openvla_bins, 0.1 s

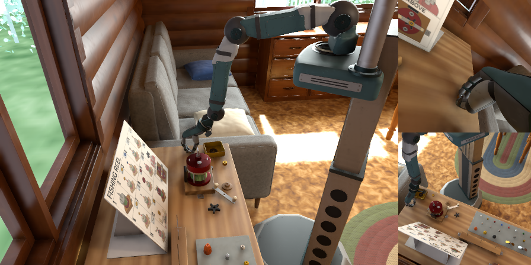R -41 84 1397, -1 87 49, -95 -15 26, 9, tips 15 35 124, 21 60 125, 4 58 125. Base. Camera 839, -1 -84 -54

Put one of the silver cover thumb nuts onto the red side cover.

128 127 127 128 128 128 0 128 128 128 128 128 128 128 128 128 128 128 128
